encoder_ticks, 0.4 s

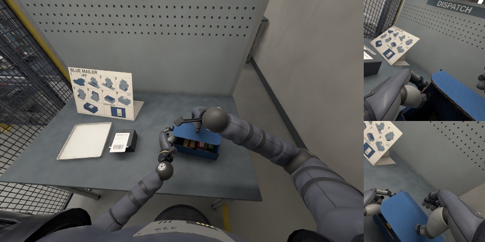R joints 49 26 -62 123 21 -94 62, 486 -30 214, 11 4 -99, 98 17 11, 49, tips 15 14 124, 21 79 126, 4 79 125, -13 79 122, -27 81 109. L joints -5 13 -39 106 -68 -46 146, 512 69 116, 80 -50 -33, -58 -79 -20, 1, tips 18 -41 123, 26 -60 128, 7 -54 125, -10 -43 56, -22 -41 51. Torso joints 823. Base. Head 4 51. Camera 125 6 679, 63 5 -78, 8 -100 0
2604,2341,1341,3443,2281,973,2752,49,15,14,124,21,79,126,4,79,125,-13,79,122,-27,81,109,1988,2199,1608,3250,1270,1524,3712,1,18,-41,123,26,-60,128,7,-54,125,-10,-43,56,-22,-41,51,823,0,0,2048,2097,2628

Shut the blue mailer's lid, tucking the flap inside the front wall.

2559,2329,1254,3435,2091,981,2835,50,15,14,124,21,78,126,4,79,126,-13,79,122,-27,81,109,1990,2202,1607,3243,1275,1530,3710,0,15,-57,117,22,-45,123,6,-50,123,-10,-43,56,-21,-41,51,824,0,0,2048,2097,2628
